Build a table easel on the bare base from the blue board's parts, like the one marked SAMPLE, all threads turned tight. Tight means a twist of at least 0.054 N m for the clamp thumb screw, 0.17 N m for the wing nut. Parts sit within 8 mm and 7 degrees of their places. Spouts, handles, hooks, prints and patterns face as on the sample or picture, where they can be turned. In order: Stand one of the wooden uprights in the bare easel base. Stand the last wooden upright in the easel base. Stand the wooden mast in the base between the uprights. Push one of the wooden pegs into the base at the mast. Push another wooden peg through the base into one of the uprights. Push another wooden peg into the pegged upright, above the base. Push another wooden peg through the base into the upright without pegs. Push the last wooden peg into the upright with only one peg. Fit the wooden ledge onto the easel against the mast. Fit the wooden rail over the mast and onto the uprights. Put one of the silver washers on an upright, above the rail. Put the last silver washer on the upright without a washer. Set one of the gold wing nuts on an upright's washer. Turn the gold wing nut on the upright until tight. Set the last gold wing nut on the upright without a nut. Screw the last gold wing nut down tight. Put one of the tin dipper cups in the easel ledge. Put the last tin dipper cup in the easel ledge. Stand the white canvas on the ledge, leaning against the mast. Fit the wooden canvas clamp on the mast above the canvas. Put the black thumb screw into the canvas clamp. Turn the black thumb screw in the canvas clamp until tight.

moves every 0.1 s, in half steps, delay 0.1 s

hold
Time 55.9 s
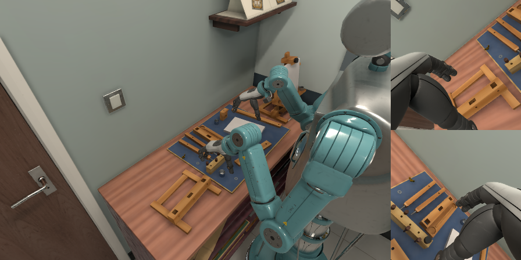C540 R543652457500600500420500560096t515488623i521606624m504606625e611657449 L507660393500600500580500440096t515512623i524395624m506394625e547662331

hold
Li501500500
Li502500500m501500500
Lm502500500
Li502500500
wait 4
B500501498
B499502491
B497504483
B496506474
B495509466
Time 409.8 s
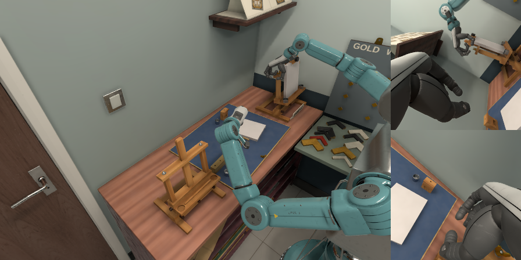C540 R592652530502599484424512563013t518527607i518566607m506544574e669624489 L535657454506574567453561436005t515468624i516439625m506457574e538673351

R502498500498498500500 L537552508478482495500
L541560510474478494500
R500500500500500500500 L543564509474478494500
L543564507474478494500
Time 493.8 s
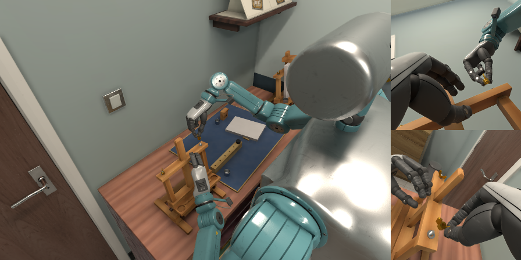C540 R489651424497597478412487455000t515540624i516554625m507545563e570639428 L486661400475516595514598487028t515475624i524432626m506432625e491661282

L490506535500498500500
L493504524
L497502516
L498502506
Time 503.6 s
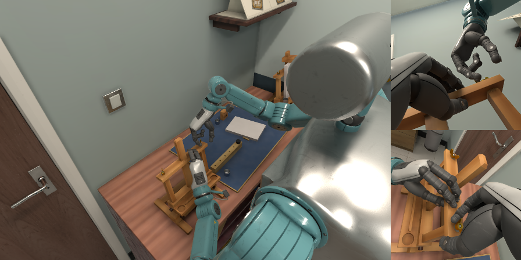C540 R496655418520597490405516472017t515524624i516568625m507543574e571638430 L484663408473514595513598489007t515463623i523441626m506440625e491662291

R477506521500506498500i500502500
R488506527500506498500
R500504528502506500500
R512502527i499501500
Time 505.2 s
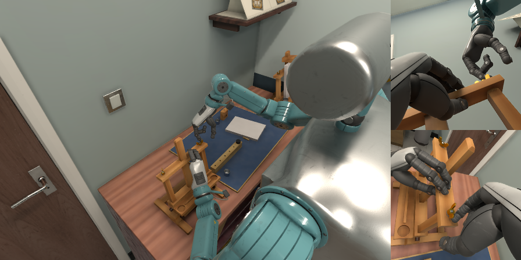C540 R498656425520597488403517481018t515524624i515570625m507543574e574638432 L484663408473514595513598489007t515463623i523441626m506440625e491662291

R509498489502510498500i501499500
R511496479502512498500
R504496472502514498500
R494498468500514498500
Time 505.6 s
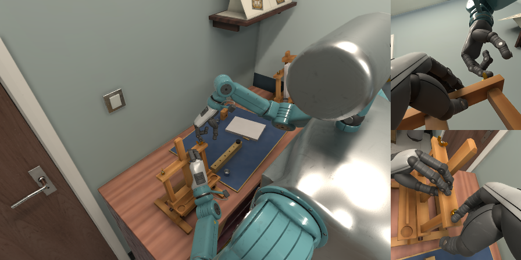C540 R500655422520597489402519489018t515524624i515569625m507543574e576639431 L484663408473514595513598489007t515463623i523441626m506440625e491662291

R484500473500514498500
R477500479502514498500i500501501
R471502490502514498500
R470504502502514498500i499502501
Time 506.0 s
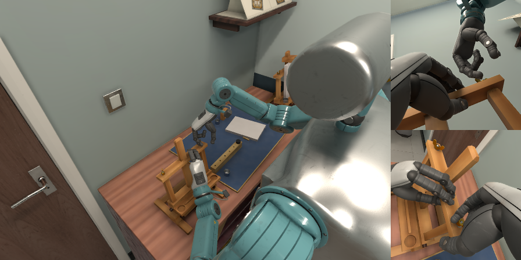C540 R497655416520597487402520499017t515524624i516568625m507543574e573640429 L484663408473514595513598489007t515463623i523441626m506440625e491662291

R473506514502516498500i499502500
R481506521502516498500i499502500
R491506525502516498500
R502504528502514498500
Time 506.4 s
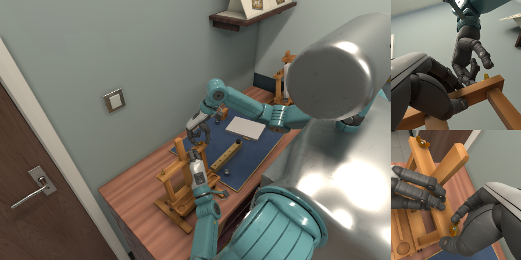C540 R492656419520597486403522511018t515524624i515569626m507544574e569639428 L484663408473514595513598489007t515463623i523441626m506440625e491662291

R512502525504514498500i500502500
R521500519504516498500
R526498506502516500500 Lt503475489i496523490
R530496496502514498500i500499499
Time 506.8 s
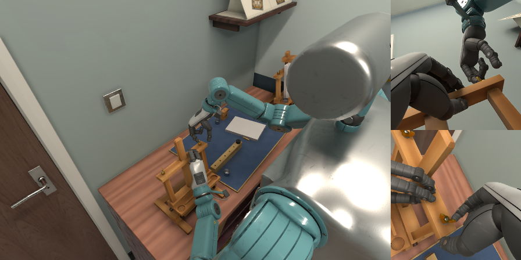C540 R495656423520597486405523522019t515524624i515572626m507544574e571639429 L484663408473514595513598489007t515463623i523441626m506440625e491662291

R525496486502514498500
R519496477502514498500i500498499
R508496471502514498500i500498500e498498502
R496496468502514498500i500497500e490486509
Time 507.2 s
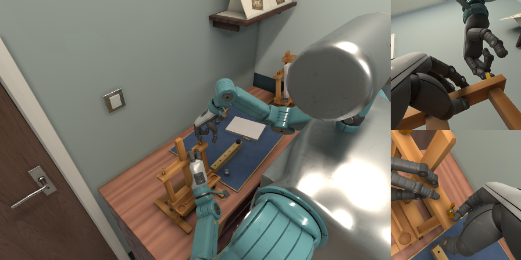C540 R500655420519597485408523532019t515524624i515571625m507544574e574641428 L484663408473514595514598489007t517464624i531442626m506441625e491662291

R486498471500514498500e485480509
R478500475500514498500e476482501 Lt501473488i488523489m499516492
R473504486502516498500
R468506498502516498500 L502514502
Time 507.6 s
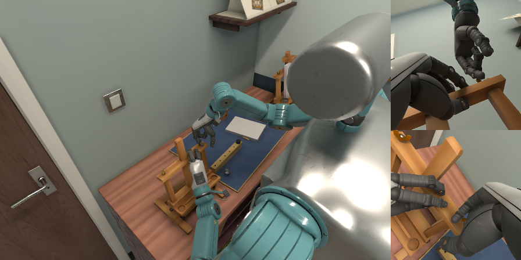C540 R497655414519597484413524542017t515524624i515568625m507543574e571638429 L484663408473514595514598489007t515463624i528441626m505441625e491662291

R470506508502514498500e476488495 Lt504474488m501517491
R475506518502514498500i500501500e485478509 L502514498496500500500
R485504525502514498500e495478514
R498504528502516498500i500502501 Lm497516492
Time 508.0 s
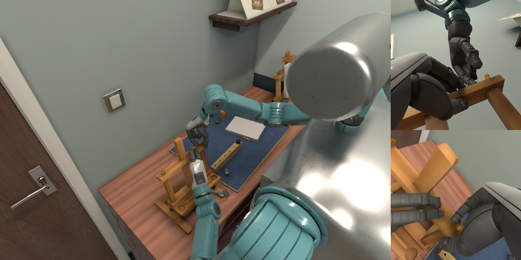C540 R491656416519597484418525552017t515524624i515568625m507543574e566635429 L484663408473515595513598489007t515463624i526441626m509441625e491662291

R507504524502514498500
R511502517502512500500i499503501
R513500511500508500500
R512500507500506498500
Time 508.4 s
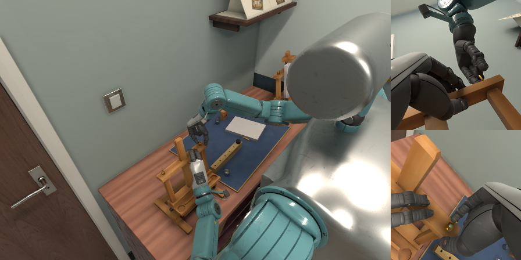C540 R492656420518597483424525560018t515524624i516570626m507543574e566634430 L484663408473515595513598489007t515463623i525441626m507440625e491662291

R508502506502504498500
Lt505475489i494525488
R504502504500502498500i499499499
Ri499498499
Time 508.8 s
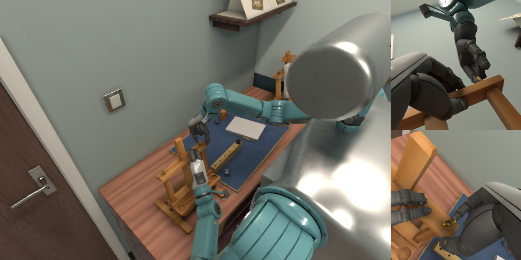C540 R493656420518597483425525561019t515524624i515572626m507543574e567634431 L484663408473515595513598489007t515463623i524441626m507440625e491662291

L498514498
R504502504500498500500i499497499
R508500506498486500500 L496514500
R512500507498474502500i499496499 L494514500
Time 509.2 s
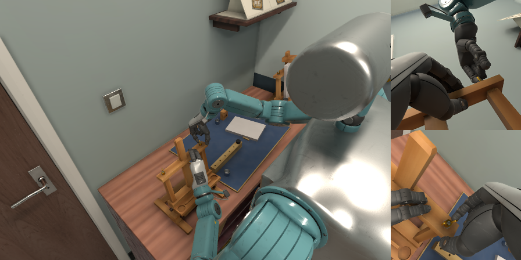C540 R494656420518597482424525560019t515524624i515572625m507543574e567634431 L484663408473515595513598489007t515463623i522441626m507440625e491662291

R514500507496468502500 L494514500
R512500507496468502500i499493499 L494514500
R510500505498478502500 L494514500
Ri500490499
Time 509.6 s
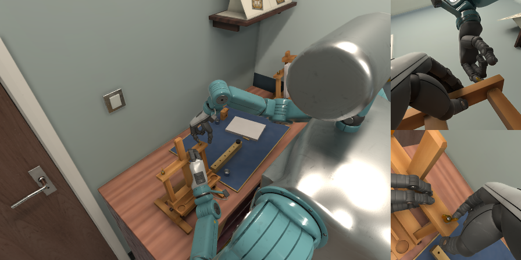C540 R496656421520597484412524541021t515524624i515575626m507543574e572634433 L484663408473515595513598489007t515463623i522441626m507441625e491662292

Ri500488499
Ri500487498
Ri501486498
R506502504500498498500i501485497
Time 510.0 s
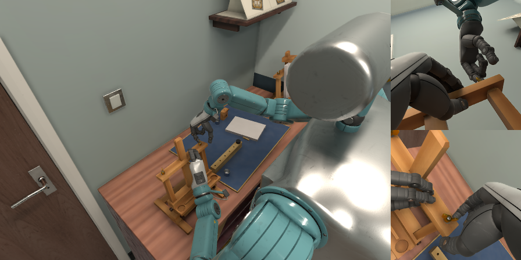C540 R496656421519597485411524540021t515524624i514575626m507543574e572634434 L484663408473515595513598489007t515463623i522441626m507441625e491662292

R510502503i501484497 L494514500
R512500503498496498500i501483497
R512500501i501483497
R510500501500498500500i502482496
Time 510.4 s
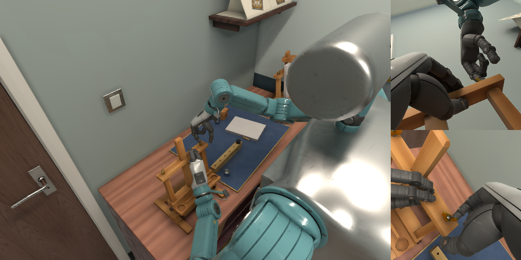C540 R497656421520597484410524537021t515524624i514575626m507543574e573634434 L484663408473515595513599489007t516463624i522441626m507441625e491662292

Ri502481496
R506502502i502480496
Ri502480496
Ri502479495
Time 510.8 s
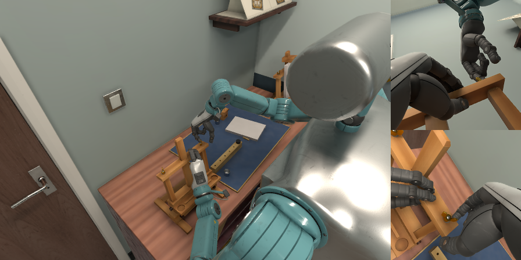C540 R497656421519597485410523537020t515524624i515573626m507543574e574635434 L484663408473515595513599489007t516463624i522441626m507440625e491662291

R508500500500508496500
R510500497502516496500i502479495 L490514503
R510500495504520496500
R510500493502520496500 L490516503t503471486i498520492
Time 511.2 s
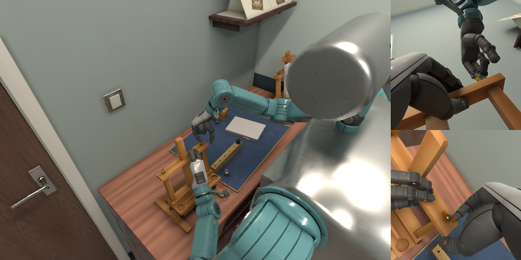C540 R497656421519597484413524544019t515524624i515572626m507543574e573635434 L484663408473515595513599489007t517463624i522441626m507440625e491662291

Ri503479494
R508500496500504498500
Ri503478494
hold
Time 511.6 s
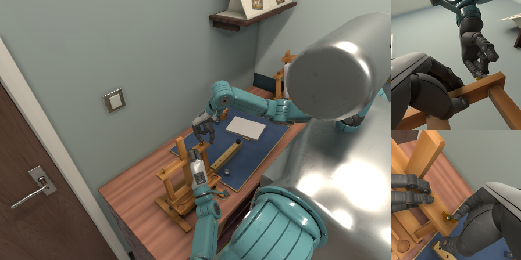C540 R497656421518597483417524550019t515524624i515571626m507543574e572635433 L484664408473514595513599489007t518462623i525440626m507440625e491662292

R506500498t500497500i503482495
R504500498 L492512502
R500500500t500497500 L494512500
R494502502i502483495 L496512498
R488502505i501485495 L498512498
R484492507i501488496
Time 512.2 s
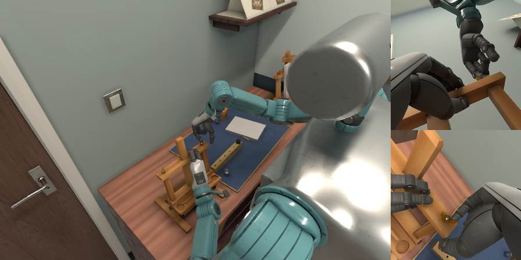C540 R497656421519597483417525550020t515521624i516567625m507543574e572635433 L484664408473515595513598489007t518462623i525440626m507440625e491662291

R484480507i501492498
R486468507i500497499 L498508498
R488464507i499506502 L500504498
R492470506i498514503 L500500498
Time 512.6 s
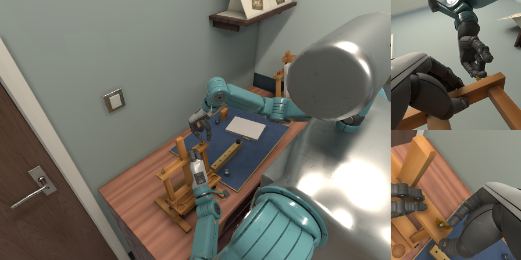C540 R494653423519597483417525550015t515521624i517557622m507543574e569632433 L484664408473515595513598488007t517462623i525440626m507440626e491662291

R494480502i499514503 L500496498
hold
R500498500 L498498498
hold
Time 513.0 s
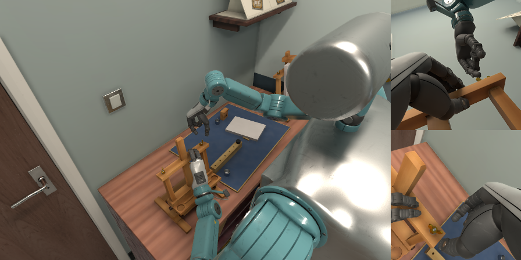C540 R493648424519597483417525550022t515521624i515572625m507544574e566630433 L484663408473516595513598487007t517463624i524441626m507441625e491662290

hold
Li496518492
hold
hold
L500498498
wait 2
Ri500501500
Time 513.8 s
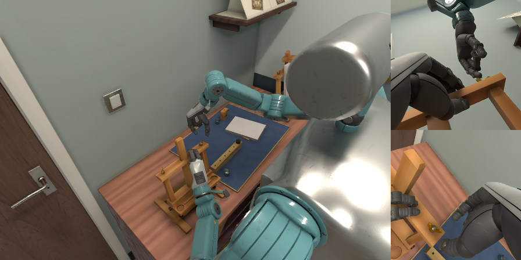C540 R493648424519597483417525550023t515520624i515573625m507544574e567630434 L484663408473516595513598487007t517464624i524442626m507441625e491662290

Rt500497501i500506502m499500504
Rt500487501i502516502m498505522
Rt500476501i504522501m498528544
Rt501472498i504525498m500552545
Rt501479497i506518497m502553529
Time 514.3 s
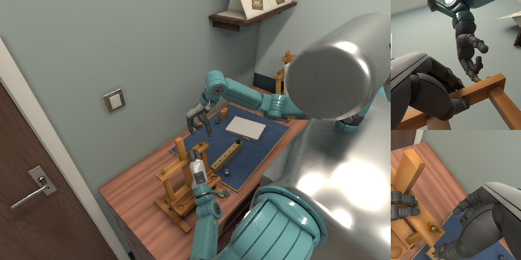C540 R493648424519597483417525550054t515504626i518591627m505554607e567630434 L484663408473516595513598487007t517464624i524442626m507441625e491662290

Rm501539509
Rt500495499m501520501
hold
hold
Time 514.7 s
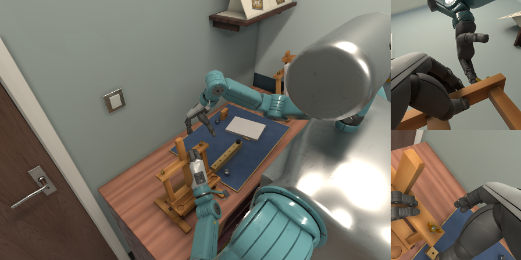C540 R493648424519597483417525550096t515488623i523602625m506604626e567630434 L484663408473516595513598487007t517464624i524442626m507441625e491662290

Lt503470485i497517493m499514493
R502500502t500502501i501499500m500498500 Lt502476490i498513495m499511495
R509502510500498500500t500508501i501494500m500492499 Lt501492498i499504499m500504499
R521508521500496500500t500511502i501491500m500488500 Lt500501500i500499500m500499500
R542514540498490500500t500513501i500493499m500489500 Lt500501500i500499500m500499500
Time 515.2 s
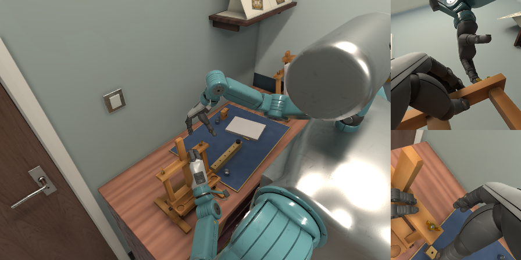C540 R494649425519597483417525549094t515491624i524597627m506601625e567630434 L484663408473516595513598487009t517465624i524441626m507441626e491662290

R560518559498486502500t500510500i500492499m500488500 Lt500501500i500498500m500498500
R570524570498484502500i500490500m500488500 Lt500501500i500497500m500497500
R572526570498484504500t500504498i500489500m500488500 L502500500t500504500i499493500m500494500
R561536556498482504500t500508500i500489500m500488500 L504498492t499508500i500493500m500494500
